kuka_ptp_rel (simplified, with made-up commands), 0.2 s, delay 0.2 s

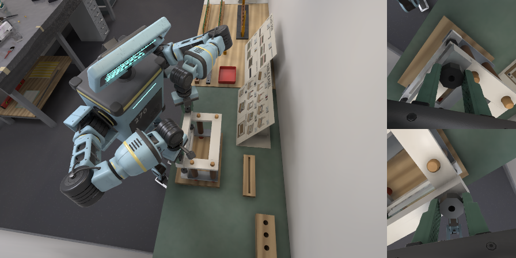R joints 133 38 -100 111 -67 89 66, 407 -151 296, 0 0 -100, 8 -100 0, 31. L joints 126 29 -84 125 -66 92 -123, 303 77 296, 0 0 -100, 65 76 0, 29. Torso joints 487. Base. Camera 704 -377 1084, -34 40 -85, 85 52 -9

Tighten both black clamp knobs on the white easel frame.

R: PTP_REL {A1 -1.77, A2 0.33, A3 2.67, A4 0.10, A5 -1.26, A6 2.07, A7 -16.90}
R: GRIP(45.6)
L: PTP_REL {A1 3.16, A2 0.25, A3 -2.82, A4 0.03, A5 1.28, A6 -2.42, A7 16.66}
L: GRIP(40.3)
SET_torso({t1 -0.8})
